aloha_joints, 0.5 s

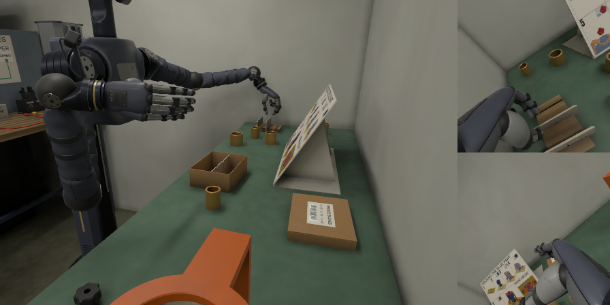R joints 8 16 57 142 78 -90 69, 393 -327 302, 54 84 -10, 84 -54 -5, 96, tips 15 -12 123, 21 106 124, 4 106 125, -13 107 122, -28 104 102. L joints 46 63 -31 64 85 -66 -20, 593 530 87, -2 -14 -99, -99 17 0, 23, tips 15 -28 124, 24 -65 125, 7 -66 125, -10 -40 66, -21 -39 60. Torso joints 618. Base. Camera 620 -928 385, -16 93 -34, 99 17 -1
[0.809, 1.101, -0.533, 1.120, 1.486, -1.147, -0.356, 0.23, 0.015, -0.028, 0.124, 0.024, -0.065, 0.125, 0.007, -0.066, 0.125, -0.010, -0.040, 0.066, -0.021, -0.039, 0.060, 0.136, 0.271, 0.991, 2.476, 1.353, -1.572, 1.200, 1.00, 0.015, -0.012, 0.123, 0.021, 0.106, 0.124, 0.004, 0.106, 0.125, -0.013, 0.107, 0.122, -0.028, 0.104, 0.102, 0.618, 0.000, 0.000, 0.000]

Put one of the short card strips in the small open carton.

[0.750, 1.079, -0.527, 1.095, 1.493, -1.085, -0.394, 0.14, 0.016, -0.030, 0.124, 0.024, -0.062, 0.125, 0.007, -0.062, 0.125, -0.010, -0.039, 0.066, -0.021, -0.038, 0.060, 0.136, 0.271, 0.991, 2.476, 1.353, -1.572, 1.200, 1.00, 0.015, -0.012, 0.123, 0.021, 0.106, 0.124, 0.004, 0.106, 0.125, -0.013, 0.107, 0.122, -0.028, 0.104, 0.102, 0.618, 0.000, 0.000, 0.000]
